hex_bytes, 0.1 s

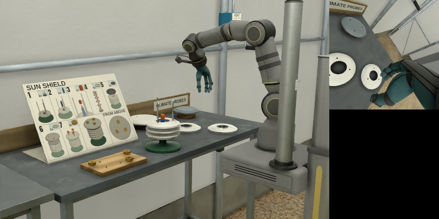R 166 319 1790, -1 98 -18, 63 15 76, 44, tips 13 11 104, 20 68 105, 5 68 105. Base. Camera 1355, 0 22 98, 100 0 0

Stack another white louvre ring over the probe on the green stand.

7DC91287B81F81B882725800800800800800800800800800800800800
